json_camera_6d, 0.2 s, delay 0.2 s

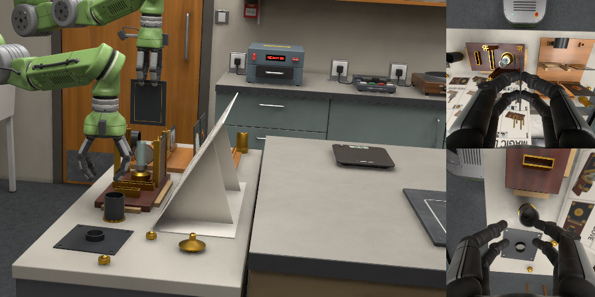R -273 57 1430, -5 97 25, 100 4 5, 42, tips 19 -29 147, 18 29 147, -18 29 147, -18 -29 147. L -205 -185 1713, -7 97 24, 10 -23 97, 0, tips 18 6 146, 18 -6 146, -18 -6 146, -18 6 145. Base. Camera 543, 6 -97 -25
{"right": {"position": [-0.273, 0.057, 1.430], "rotation": [-0.038, -0.253, 0.967, 0.998, 0.041, 0.050], "gripper": 0.042, "thumb": [0.019, -0.029, 0.147], "index": [0.018, 0.029, 0.147], "middle": [-0.018, 0.029, 0.147], "ring": [-0.018, -0.029, 0.147]}, "left": {"position": [-0.205, -0.185, 1.713], "rotation": [-0.992, -0.092, 0.083, 0.103, -0.234, 0.967], "gripper": 0.000, "thumb": [0.018, 0.006, 0.146], "index": [0.018, -0.006, 0.146], "middle": [-0.018, -0.006, 0.146], "ring": [-0.018, 0.006, 0.145]}, "base": [0.000, 0.000, 0.000]}

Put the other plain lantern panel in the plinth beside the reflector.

{"right": {"position": [-0.272, 0.058, 1.430], "rotation": [-0.038, -0.253, 0.967, 0.998, 0.042, 0.050], "gripper": 0.042, "thumb": [0.019, -0.029, 0.147], "index": [0.018, 0.029, 0.147], "middle": [-0.018, 0.029, 0.147], "ring": [-0.018, -0.029, 0.147]}, "left": {"position": [-0.206, -0.175, 1.713], "rotation": [-0.992, -0.092, 0.086, 0.105, -0.231, 0.967], "gripper": 0.000, "thumb": [0.018, -0.023, 0.127], "index": [0.018, 0.036, 0.114], "middle": [-0.018, 0.034, 0.115], "ring": [-0.018, -0.032, 0.115]}, "base": [0.000, 0.000, 0.000]}
